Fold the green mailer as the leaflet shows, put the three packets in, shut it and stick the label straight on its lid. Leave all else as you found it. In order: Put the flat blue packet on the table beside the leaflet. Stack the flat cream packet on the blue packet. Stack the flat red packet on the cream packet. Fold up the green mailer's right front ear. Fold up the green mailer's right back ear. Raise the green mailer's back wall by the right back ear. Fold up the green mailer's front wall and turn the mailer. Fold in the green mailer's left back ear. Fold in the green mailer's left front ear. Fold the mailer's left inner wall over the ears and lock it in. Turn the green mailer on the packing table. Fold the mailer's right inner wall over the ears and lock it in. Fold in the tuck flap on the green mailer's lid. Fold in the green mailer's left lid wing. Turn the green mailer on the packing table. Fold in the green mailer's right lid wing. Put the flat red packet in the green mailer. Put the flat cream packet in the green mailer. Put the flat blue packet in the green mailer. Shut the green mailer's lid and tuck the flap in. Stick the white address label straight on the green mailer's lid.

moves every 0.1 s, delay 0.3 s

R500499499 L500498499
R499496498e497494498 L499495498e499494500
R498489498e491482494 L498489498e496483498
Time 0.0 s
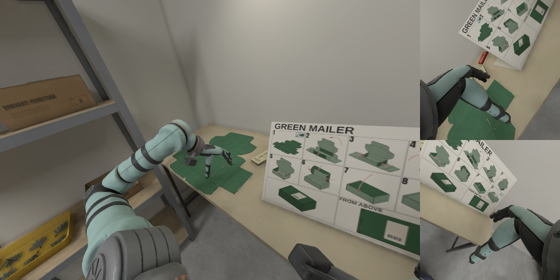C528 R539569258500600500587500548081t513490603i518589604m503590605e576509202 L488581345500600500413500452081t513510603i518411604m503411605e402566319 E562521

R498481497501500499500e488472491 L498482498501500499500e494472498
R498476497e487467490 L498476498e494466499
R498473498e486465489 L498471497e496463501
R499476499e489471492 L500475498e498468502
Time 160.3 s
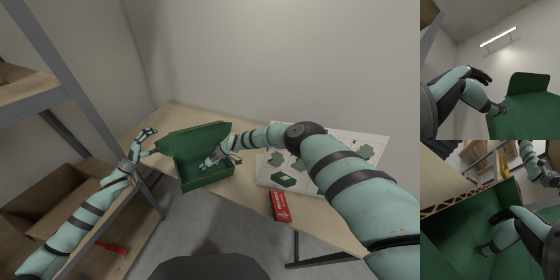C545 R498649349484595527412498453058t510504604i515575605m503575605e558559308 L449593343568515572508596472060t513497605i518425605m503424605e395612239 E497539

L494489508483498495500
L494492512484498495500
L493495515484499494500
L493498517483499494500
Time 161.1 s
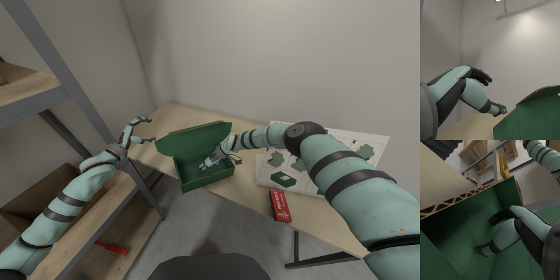C545 R498649349484595527412498453058t510504604i515575605m503575605e558559308 L443587349571536560525567430060t513497605i518425605m503424605e388605243 E497539

L495510515484498494500
L496513514483498494500e496486515
L497517511484499495500
L499523507486499496500
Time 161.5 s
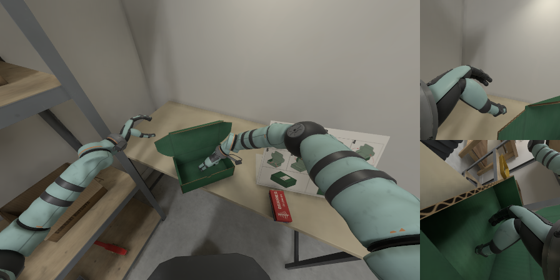C545 R498649349484595527412498453058t510504604i515575605m503575605e558559308 L440589357574544551532544416060t513497605i518425605m503424605e386599251 E497539

L502534503492499498500
L504541500
L503528499
L502508499500500500500
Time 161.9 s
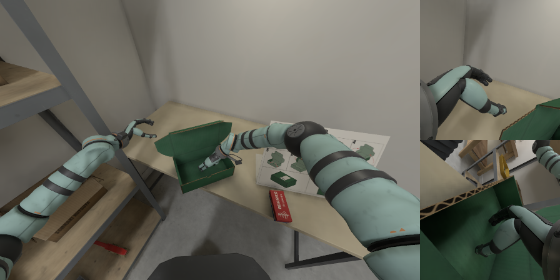C545 R499649349484595527412498453058t510504604i515575605m503575605e558559308 L439598361577549541536519409060t513497605i518425605m503424605e385594256 E497539

L501500500
hold
L502500497
L508501483
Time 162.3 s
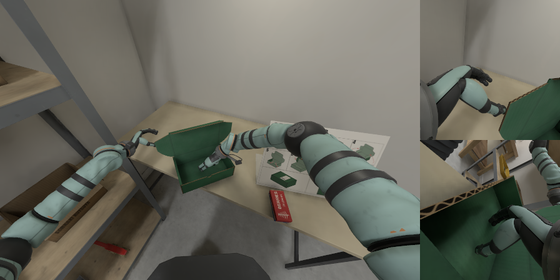C545 R499649349484595527412498453058t510504604i515575605m503575605e558559308 L440610361577549540537517409060t513497605i518425605m503424605e387598254 E497539

L514503469
L518505467
L521505474t500502500
L526502485
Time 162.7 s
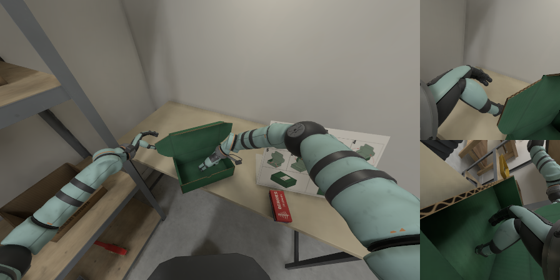C545 R499649349484595527412498453058t510504604i515575605m503575605e558559308 L442610356577549540537517409059t513496605i518425605m503424605e388601251 E497539

L530499494t501505499
L531497504t502506499
L529495511t502501500i500503500m500503500
L522496512t502496500i500505500m500505500
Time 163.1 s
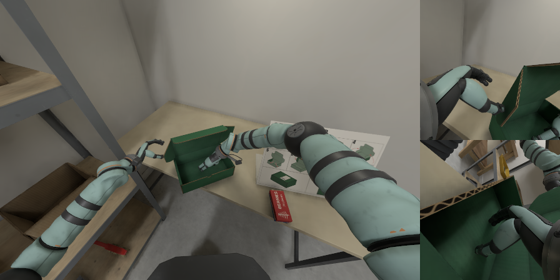C545 R499649349484595527412498453058t510504604i515575605m503575605e559559308 L452612346577549541537518409056t511493605i518425605m503424605e394610243 E497539

L514498510i500505500
L509499509i500505500m500505500
L507499508t501495500i500505500m500505500
L507499507t501495500i500505500m500505500
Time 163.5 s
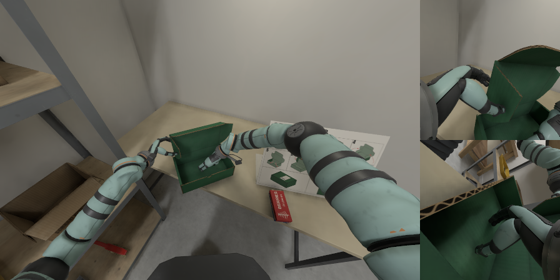C545 R498649349484595527412498453058t510504604i515575605m503575605e558559308 L462611350577549540536517408054t511494604i517428605m503428605e402614248 E497539

L507499506t501500500i500505500m500505500
L506499505i500505500m500505500
L506499505i500505500m500505500
L506500505i500505500m500505500
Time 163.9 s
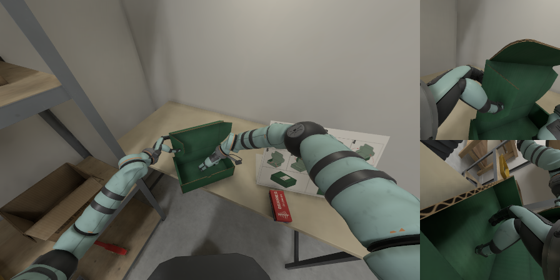C545 R498649349484595527412498453058t510504604i515575605m503575605e558559308 L465611353577549540536517408044t512489604i517434605m504433605e406615251 E497539

L505500505i500505500m500505500
L504499504i500505500m500505500
L504499504i500505500m500505500
L504499504i500505500m500505500
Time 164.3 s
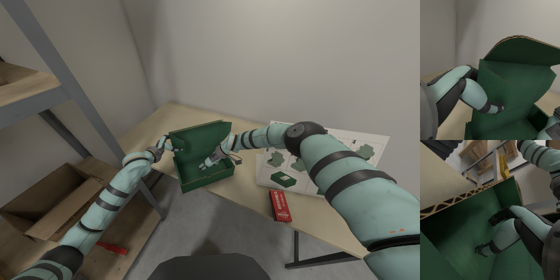C545 R498649349484595527412498453058t510504604i515575605m503575605e558559308 L467611355577549540536517408040t512492604i517439605m504439605e408615254 E497539

L504499503i500505500m500505500
L504500503i500505500m500505500
L503500503i501500500m500505500
Li500499500m500505500
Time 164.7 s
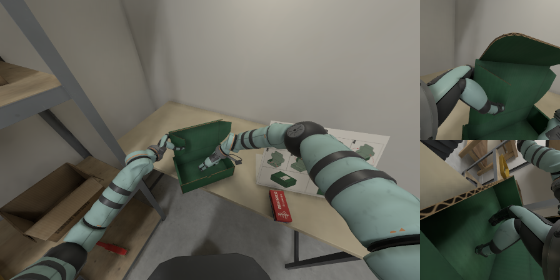C545 R498649349484595527412498453058t510504604i515575605m503575605e558559308 L468611357577549540536518409035t512492604i517445605m504445605e409615255 E497539

Lm500505500
Lt501496501i500501500m500501500
Lt501481498i500511497m500505497
Lt503466492i499520492m500509494
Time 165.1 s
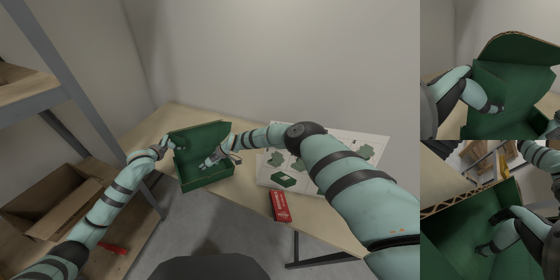C545 R498649349484595527412498453058t510504604i515575605m503575605e558559308 L469611357577549540536517409032t512492604i518446606m504450606e410615256 E497539

Lt504459486i499524488m501513493
Lt503470488m501511494
Lt503475489i499522489m501512496
Lt503474488i499523488m500513495
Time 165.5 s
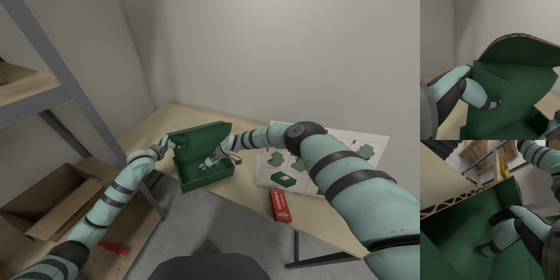C545 R498649349484595527412498453058t510505604i515575605m503575605e558559308 L469611357577549540536517409007t513475602i517455603m503456603e410615256 E497539

Lt503473488i499523488m500514495
Lt503470486i498523487m502513494
hold
hold
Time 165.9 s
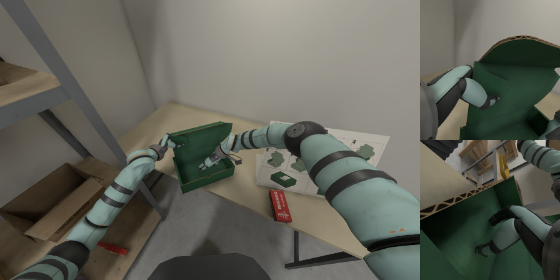C545 R498649349484595527412498453058t510505604i515576605m503575605e558559308 L469611357577549540537518409004t513474603i517458603m503459603e410615256 E497539

Lt503468484i498520487
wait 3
Li498520488m502512492
hold
hold
L501500500t501483494i499511494m501507496
L500500499t500501500i500501500m501500500
L499500498i500499500m500499500
L498500498t500501500i501498500m500498500
L497500497t500501500i500498500m500498500
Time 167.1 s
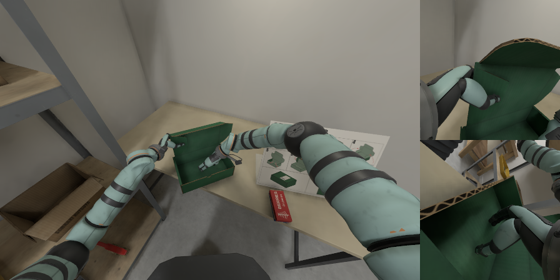C545 R498649349484595527412498453058t510505604i515575605m503575605e558559308 L469611357577549540536518409004t513475603i517459604m503460604e410615256 E497539

L496499496t500502499i500498499m500498499
L496499496t500507500i500488500m499486500
L496499496t499512500i500480499m500481499
L496499496t499518500i500472498m502473498
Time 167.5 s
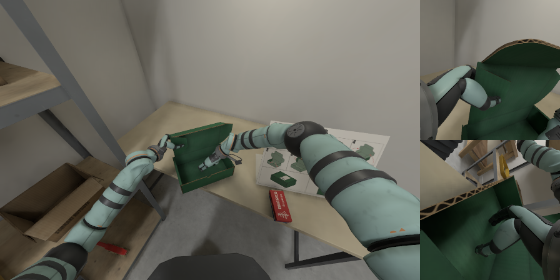C545 R498649349484595527412498453058t510505604i515576605m503575605e558559308 L468611356577549540537517409010t513479604i518456605m502457605e409615255 E497539

L495499495t499523499i499474499m502478500
L495499495t500521498i500486501m501485501
L495499495t500516498i500496502
L495500494t501503500m500498501
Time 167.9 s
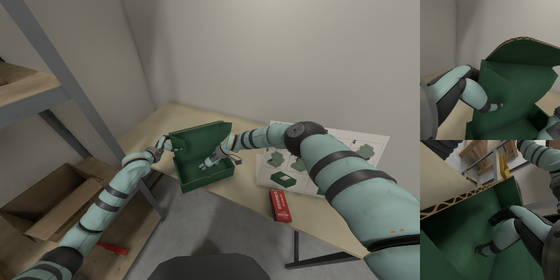C545 R498649349484595527412498453058t510505604i515576605m503575605e558559308 L466611354577549540537517409039t513490604i518437604m502439604e407615253 E497539

R501505499i502500501 L494500494t500494501
R501492499t503499501m500501500 L494499494t500491502
R502477498t503503500i502496500m500497500 L492499493
R502462497503501500500t501509500i501490500m500492500 L486498490t500496501
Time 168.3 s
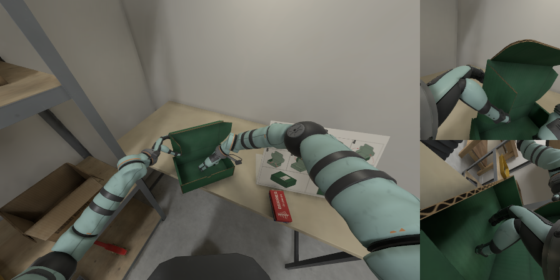C545 R498649349484595527412498453058t510505604i515576605m503575605e558559308 L463611352577549540537517409074t512511602i518424605m503424605e405615250 E497539

R504455495507502500500t500510500i501490500m500488500 L482497487
R510457498510502501500t500511500i500488500m500488500 L485496481t500497500
R518464505512503501500t500501500i500499500m500499500 L490495475t500497500
R527478516513504501500t501508499i500494499m500498499 L493496473t500496500
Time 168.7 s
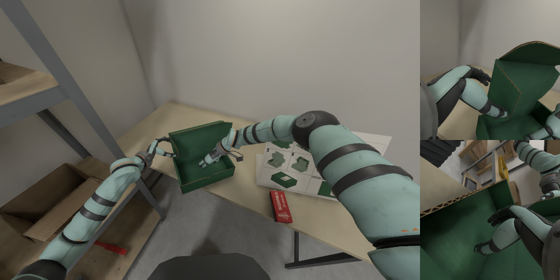C545 R499640348484595528411499454053t513507605i517572605m503573605e562550307 L459611347577549540537517409066t512502604i518424606m504424605e401614244 E497539

R533493524513504501500t500502500i500496500m500496500 L494496474e488495478
R533505526510503501500t500504500m500495500 L494496474
R528513524507502500500t500503500m500495500 L493495473
R516526518504501500500t500506499i500496499m500499499 L493495473
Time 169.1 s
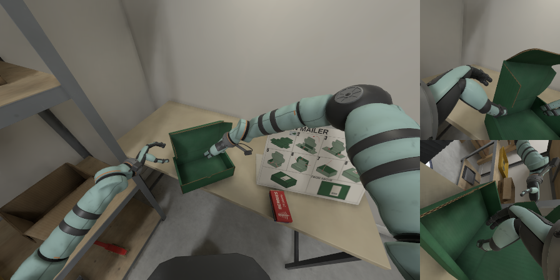C545 R507625352485588546409506459037t513515605i518564605m503565605e573536306 L453610338577549540537518409062t513499604i518424606m504424605e395613236 E497539

R504536512t500501500i500497500m500498500 L493496475500501501500t500503500i500497500m500497500
R498536508t500504500i500495500m500495500 L496498486500504506500t500504500i500495500m500495500
R497528505m500496500 L500501497500507512500t500504500
R498515502t500504500i500495500m500495500 L503502502500508515500
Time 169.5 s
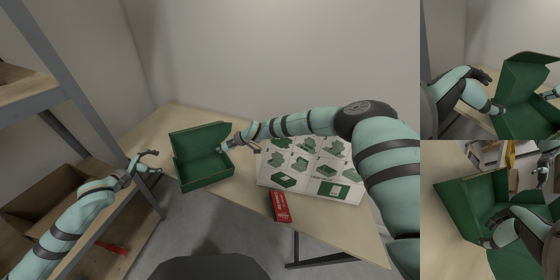C545 R518632363486582556408510463027t513520604i518559605m503559605e579546305 L449608326577549540537517409061t513497604i518424606m504424605e390610224 E497539

R499504500t500504500i500495500m500495500 L503502503500508515500
Rt500504500i500495500 L503501502500508515500
Rt500504500i500494500m500495500 L503501501500508515500
Rt500504500i500494500m500495500 L503501501501508515500
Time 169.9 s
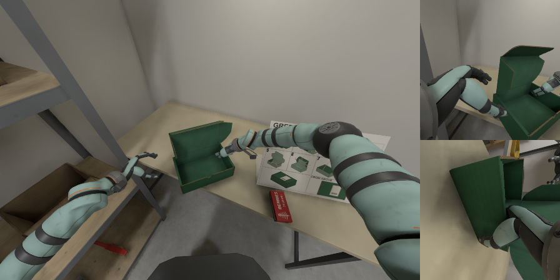C545 R517644366486582556408510463019t513523604i517554605m503555605e575558305 L449609323572561534526522406069t513501604i518420606m504420605e384604226 E497539

R501499498501501500500t499504500i500494500m500495500 L503501502501507515500
R500499495501505500500t499499500i500499499m500495500 L503502502500507515500
R499499493500509500500t500499500m500495500 L503502502500508515500
R499499490500511500500t500503499i500497499m500499500 L503502502500508515500
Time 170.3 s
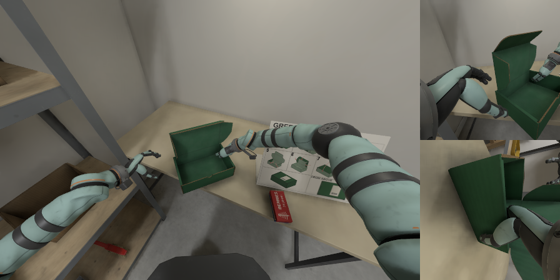C545 R517644366486582556408510463009t513527604i518549606m503549605e575558306 L450611324559576527508527404070t513502604i518420606m504419605e378596234 E497539

R499499488500513500500t501510498i500492499m500499499 L503502501500508514500
R500499488500514500500t502516495i499488496m500497497 L503501501500508514500
R500499487500515500500t502518494i499486495m501494497 L503502501500508515500
R501499486500515500500i499486494m501493497 L504502502500507515500
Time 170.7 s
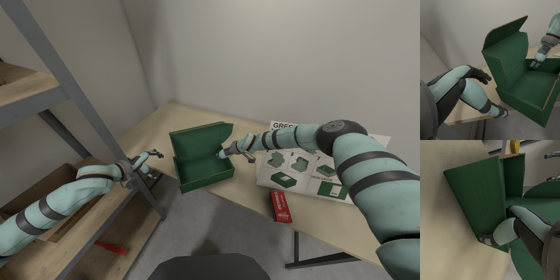C545 R517644363493581558404510474008t512526605i518547605m503546606e577556305 L450613325543588521491527404070t513502604i518420606m504419605e376590242 E497539

R502499486500515499500m501495497 L504502502500507515500
R502499485500516499500 L504502501500508515500
R501499484500516500500 L506502503500508514500
R499499485500515500500 L516503513499504509500
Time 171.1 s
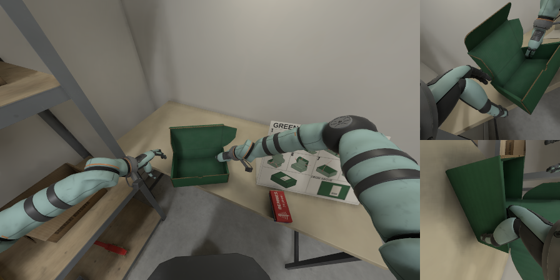C545 R517644358506582557401510496005t513529604i519545606m504546605e579553305 L451615327524596517474524406070t513502604i518420606m504419605e377586250 E497539

R498499486500515499500 L527505523497501504500
R496499486500514499500 L532505528496500502500
R494499486500513499500 L533505529497500501500
R494499487500513499500 L532506528497500501500
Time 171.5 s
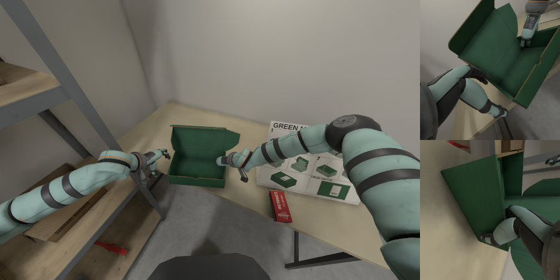C545 R518644352518582555402509519005t513529604i521545606m504546605e580553305 L454617330507599515460517410070t513502604i518420606m504419605e381585260 E497539

R493499488500511499500t501513496i496489495m500497499 L530510526497500501500
R496498493500506499500t500504499i498496499m500499500 L525519521497500501500
R499496497t500499500i501500500m500501500 L519529516497500501500
R499491499t500498500i501501500 L512536510498499501500
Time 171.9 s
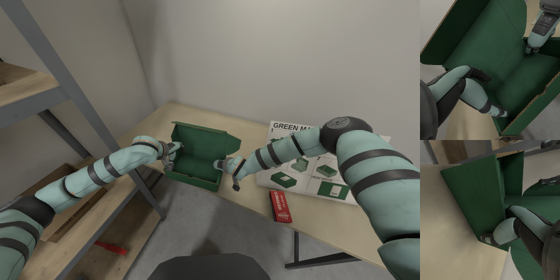C545 R515644345530582549408510539005t513529604i521545606m504546604e577555305 L468620342504600509460510409070t513502604i518420606m504419605e396588275 E497539

R499484498t500498500i501502500m500502500 L505539504498499501500
R498473495t500498500m500503500 L501541500497500501500
R498467494t500495500i501507499m500506500 L500540498497500501500
R499478495t500490500i500513499m500511500 L499528498
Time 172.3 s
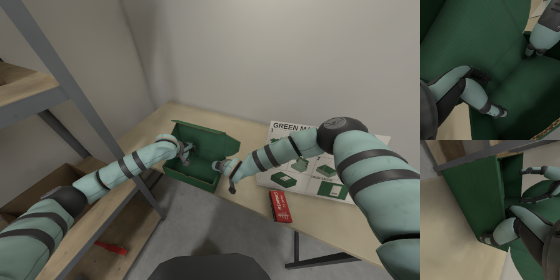C545 R514643344532582548411510544008t513527605i521547607m504548605e576554305 L476632350501600504460504409070t513502604i518420606m504419605e408592280 E497539

R500492498t500486500i499518499m500516500 L499515499
Rt500483500i499519500m499517501 L500507499
Rt500484500i498517500m499517501
Rt500490500i498511500m499512500
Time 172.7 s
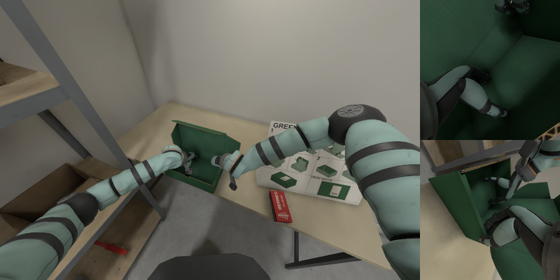C545 R514632342533581548411510544018t513522605i521553606m504553605e577546305 L476649350500600500459500409070t513502604i518420606m504419605e413598279 E497539

hold
hold
hold
R506486488500501502500e508489497
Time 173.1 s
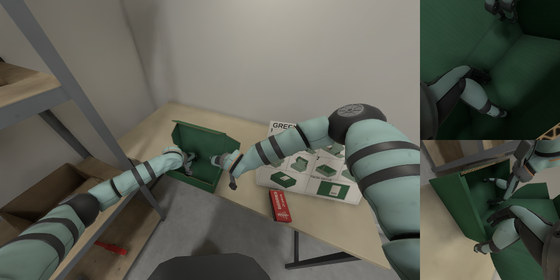C545 R513632343533582548411510544056t513504605i519574606m503573606e577546306 L477649351500600501460501409070t512502604i518420606m503420604e413598280 E497539

R511474477499503504500 Lm501498502
R512475480498506509500 L499506498
R510480488497508513500 Lt501499501m501497502
R508481493496509515500
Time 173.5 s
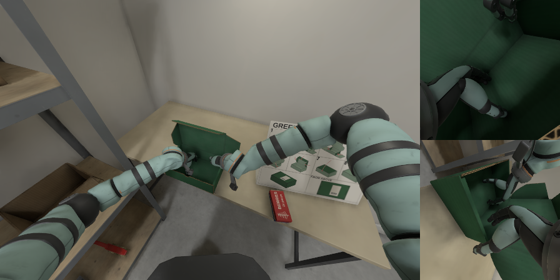C545 R515630340532582547411509544060t513503605i518575606m503576605e579544305 L477649351500600501460501409070t512503604i518420606m503421604e413598279 E497539

R508481495496509515500
R508480497496509515500
R507479498496509515500 Lt501501500m500498501
R507479500497510515500 Lt501496500i500503500m500500501
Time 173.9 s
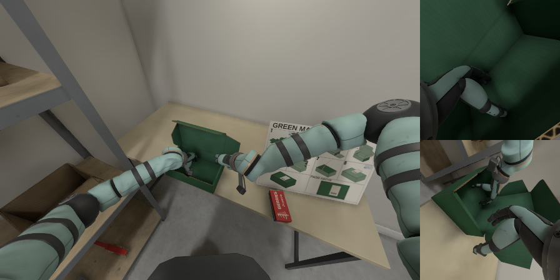C545 R518620334522589541416496554060t513503605i518575606m503576605e591541301 L476649351500600501460501409070t512502605i518420606m503420605e413598280 E497539

R508480501497510515500e519496486 Lt501491501i500506501m500502500
R507479502496509515500 Lt501488501i500508501m500504500
R507479503496509515500 Lt501489501i500505500m500503500
R507480503497509515500 Lt501492501i500504500
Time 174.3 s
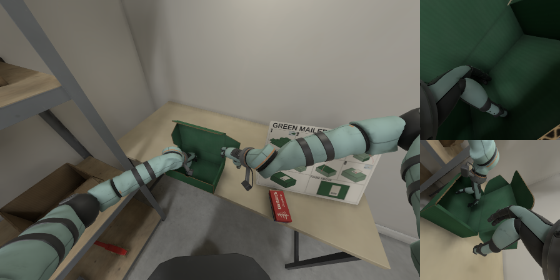C545 R521612332506594534428481566060t513503605i518575606m503576605e601541294 L476649351500600501460501409069t512502605i518420606m503421605e413598280 E497539

R507481503497509515500 Lt501494500i500503500m500501500
R507480502496509515500 Lt501496500i500501500
R506481503496509515500 Lt501498500i501500500m501499501
R505482506497509515500 Li500499500
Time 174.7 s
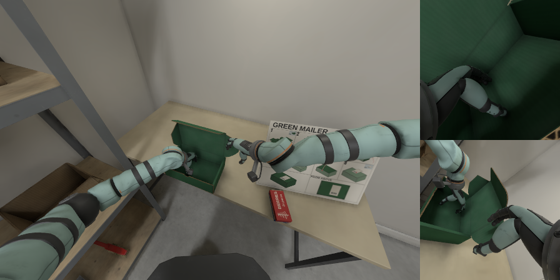C545 R524603333488595529444469577060t513503605i518575606m503576605e609539287 L477649351500600501460500409066t512500605i517423606m503421605e413598280 E497539

R504484508497509515500 Lt500499500
R503487512497509515500 Li500499500
R501491515496509515500 Lt501500500
R500493516496509515500e500507501 Li500498500m500499501
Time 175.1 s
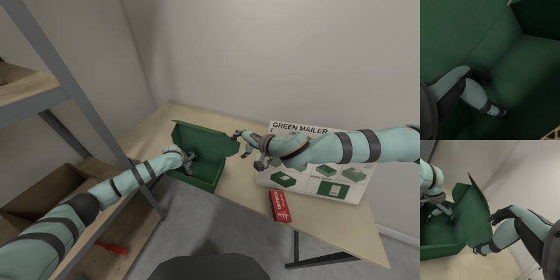C545 R526594335469591527463463585060t513503605i518575606m503576605e615539281 L476649351500600501460500409066t512500605i518422605m503421605e413598280 E497539

R501495517497509515500 Lt500501500
R503497517497509515500
R505499516497509515500
R508500516497509515500
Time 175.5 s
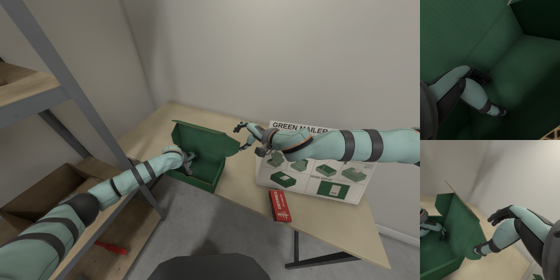C545 R527590341453584527485462591060t513503605i518575606m503576605e617542280 L476649351500600501460501409066t512500605i518422606m503421605e413598280 E497539

R510501517497510515500
R510502516496510515500
R510503516496509515500
R509505515497509514500
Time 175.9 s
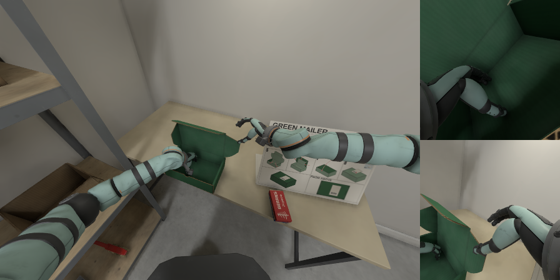C545 R529589349438572531506466594060t513503605i518575606m503576605e618548279 L476649351500600501460501409067t512500605i518421606m503421605e413598280 E497539

R509509514497509514500e499528497
R507517514498508512500e497539495
R505527512498506509500e493547494
R500538506499503505500e490550491
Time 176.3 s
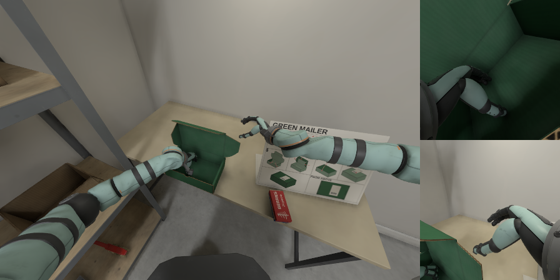C545 R534590356428559536527475593060t513503605i518575606m503576605e618556278 L476649351500600501460501409067t512500605i518421606m503421605e413598280 E497539

R496544498e488551488
R490530482
R484512467
R481505466 L498507498
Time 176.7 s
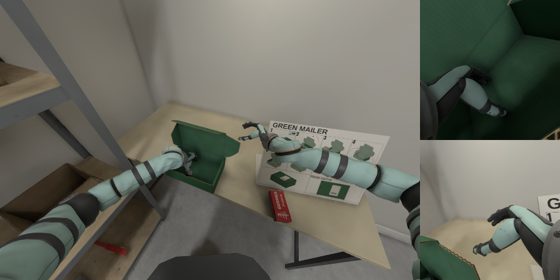C545 R536602361423550541537483591060t513503605i518575606m503576605e616575275 L476649351500600501460501409067t512500605i518420606m503421605e413598280 E497539

R479505474t500499499
R474503484500500500500
R469500494t500495499e482513511
R468496505e479508519
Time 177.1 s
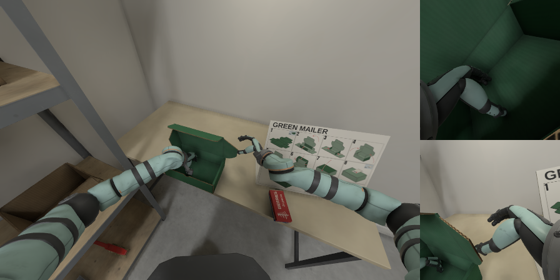C545 R530611350424549541538483591058t512505605i518575606m503576605e614588268 L476649351500600501460501409067t512501605i518420606m503422605e412598280 E497539

R471494512t501502500i500499500m500497500e478506520
R479496511t502505500i500496500m500495500e482504515
R487498509e488502510
R491499508t502506501m500495500
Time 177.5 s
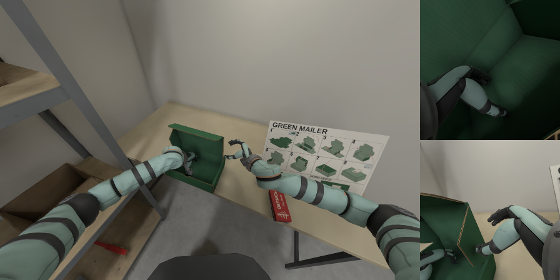C545 R518612347424549542538482591058t511505604i518575606m503576605e607594272 L476649351500600501460501409067t512501604i518420606m503422605e413598280 E497539

R492499507t501505501i500496500m500495500
R493499507t501505500i500496500m500495500
R494499507t501499500i500496500m500495500
R494499505i500496500m500495500
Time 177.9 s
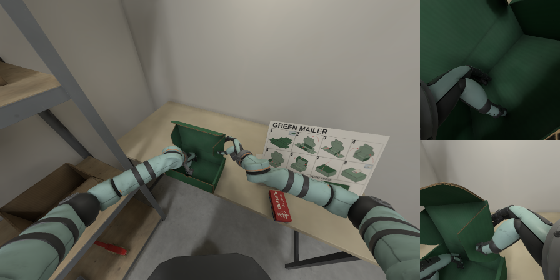C545 R512611351423549541538483591050t512509604i518572606m503571605e601595277 L476649351500600501460501409067t512501605i518420606m503422605e413598280 E497539

R494500505t501497500i500495500m500495500
R495500505i500495500m500495500
R495499504i500494500m500495500
R495499504i500494500m500495500
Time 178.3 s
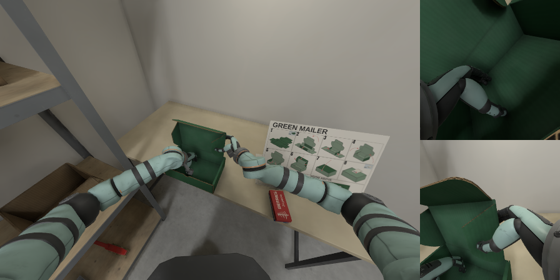C545 R510611354423549541538483591043t512511604i518568606m503565605e598595279 L476649351500600501460501409067t512501604i518420606m503422605e413598280 E497539

R496499504i500494500m500495500
R496499504i500493500m500495500
R496499503i500494500m500495500
R497499503i500493500m500495500
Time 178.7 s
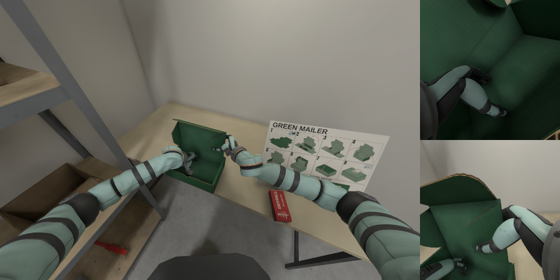C545 R508611356423549541538483591039t512509604i518561606m503559605e596596280 L476649351500600501460501409067t512501605i518420606m503422605e413598280 E497539

R497499502i500493500m500495500
Ri500493499m500495500
Ri500499499m500495500
Rm500495500
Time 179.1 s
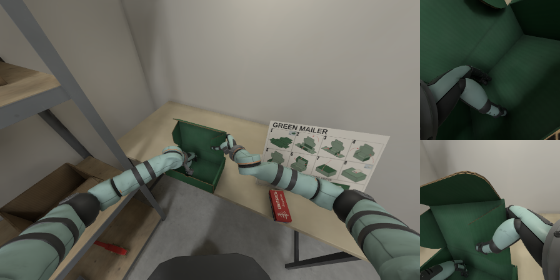C545 R507611357423549541538483591033t512508604i518554606m503553605e595596281 L477649351500600501460501409067t512501605i518420606m503422605e413598280 E497539

Rm500495500
Rt501511499i499494498m500498498
Rt503527495i499484494m501493495
R499500501t504540488i498477489m501489493
